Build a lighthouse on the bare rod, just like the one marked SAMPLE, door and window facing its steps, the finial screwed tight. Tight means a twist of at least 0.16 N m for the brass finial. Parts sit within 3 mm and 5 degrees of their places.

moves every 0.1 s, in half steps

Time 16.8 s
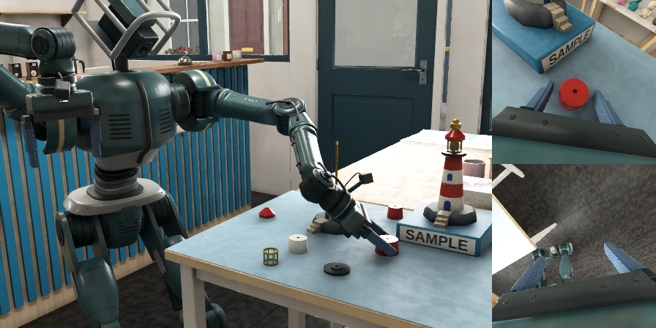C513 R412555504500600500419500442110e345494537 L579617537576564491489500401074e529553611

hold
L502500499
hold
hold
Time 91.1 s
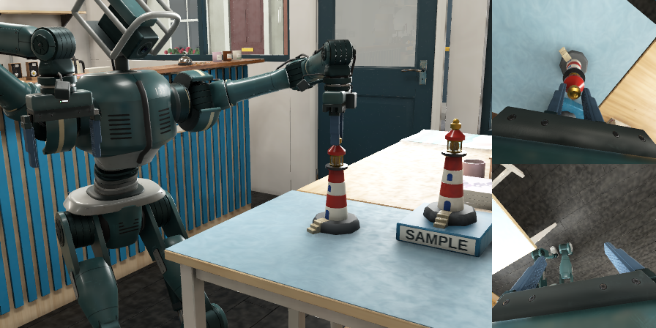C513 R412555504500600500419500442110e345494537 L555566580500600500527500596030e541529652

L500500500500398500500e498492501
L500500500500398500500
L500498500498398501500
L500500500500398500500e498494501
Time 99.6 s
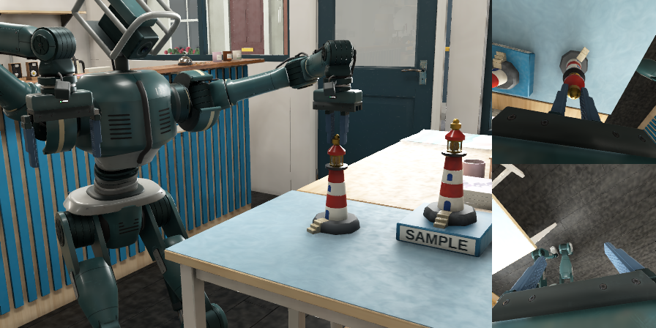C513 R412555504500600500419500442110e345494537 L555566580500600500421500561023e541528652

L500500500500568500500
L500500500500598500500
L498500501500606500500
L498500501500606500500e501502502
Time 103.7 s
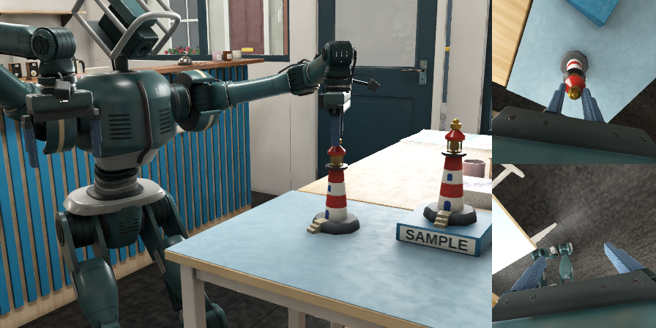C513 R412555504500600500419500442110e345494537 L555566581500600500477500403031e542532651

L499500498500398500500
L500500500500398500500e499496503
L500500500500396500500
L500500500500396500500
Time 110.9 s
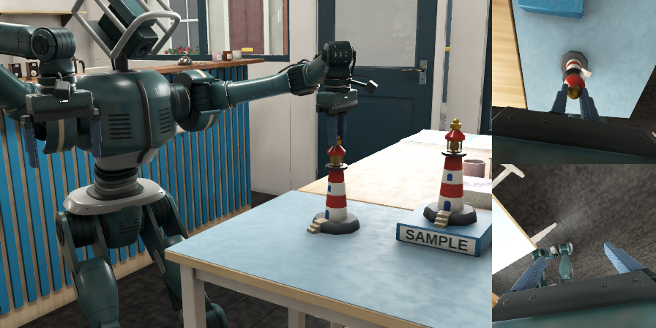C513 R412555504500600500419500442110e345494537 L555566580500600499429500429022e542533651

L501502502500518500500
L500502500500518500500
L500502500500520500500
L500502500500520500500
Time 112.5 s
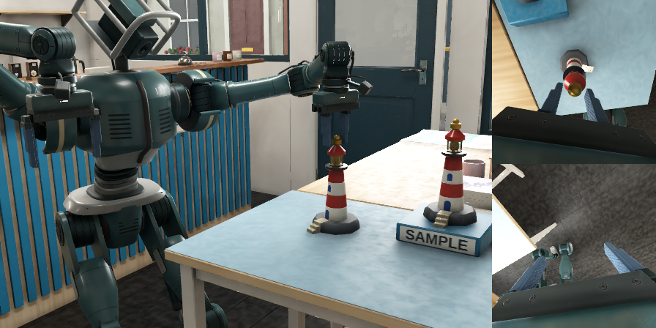C513 R412555504500600500419500442110e345494537 L554566582500600499414500449042e542534653

L475488547e499496546
L463482564
L460464570
L462444569
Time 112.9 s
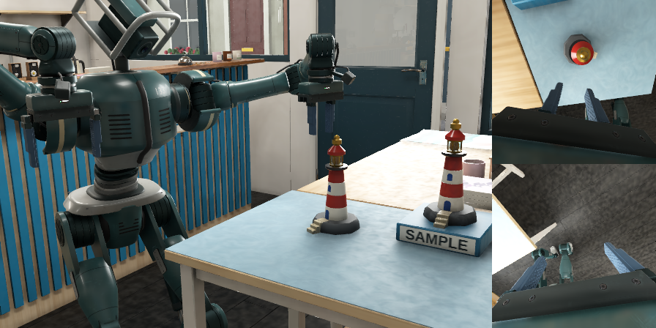C513 R412555504500600500419500442110e345494537 L546560596501600499414500449042e541533665

L468436560
L475434551e487466531
L484446538e483454529
L488462524e486464521
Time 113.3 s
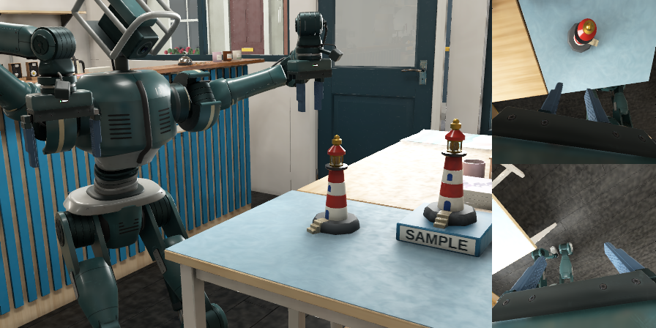C513 R412555504500600500419500442110e345494537 L541548606501600499414500449042e539528673

L495482512e493482508
hold
L500500500
hold
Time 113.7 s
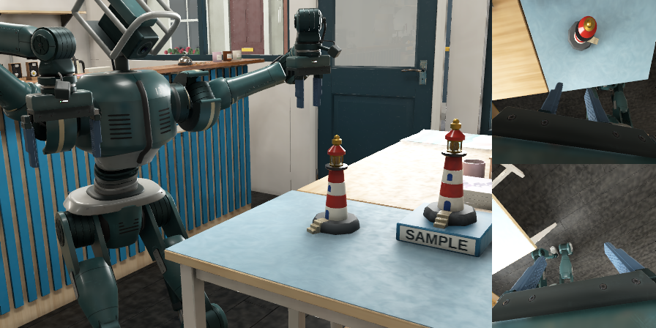C513 R412555504500600500419500442110e345494537 L541546607500600499414500449042e538525674

hold
hold
hold
hold
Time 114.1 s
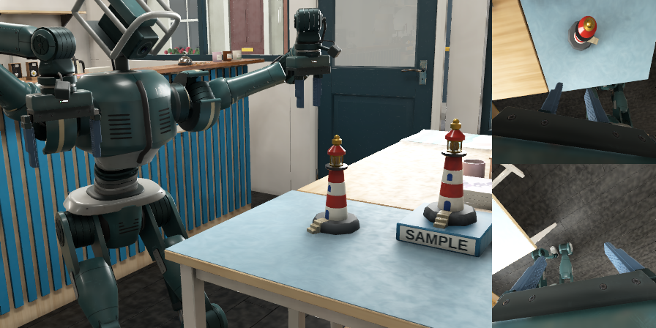C513 R412555504500600500419500442110e345494537 L541546607500600499414500449042e538525674

hold
hold
hold
hold
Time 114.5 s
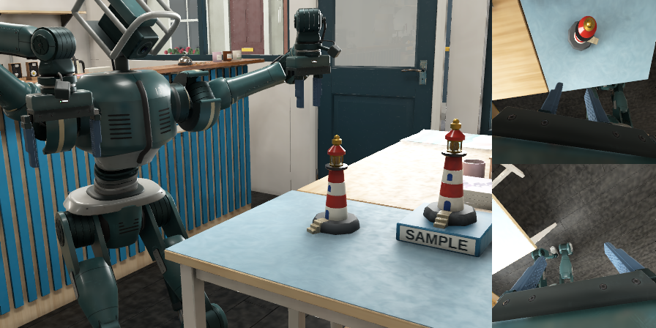C513 R412555504500600500419500442110e345494537 L541546607500600499414500449042e538525674

done
